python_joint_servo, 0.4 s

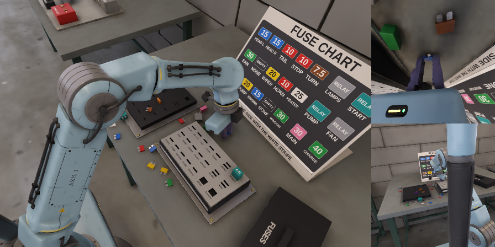R joints -19 32 -21 83 -25 75 58, 618 8 8, 6 -25 -97, 97 25 -1, 18. Torso joints 312. Base. Camera 251 -274 585, 37 51 -78, 82 -57 2
arm.servo_j([-0.336, 0.550, -0.364, 1.455, -0.443, 1.313, 1.010])
arm.gripper.move(0.018)
torso.move(0.312)
base.move(0.000, 0.000, 0.000)

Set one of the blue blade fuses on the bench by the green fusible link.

arm.servo_j([-0.336, 0.553, -0.364, 1.449, -0.444, 1.316, 1.009])
arm.gripper.move(0.033)
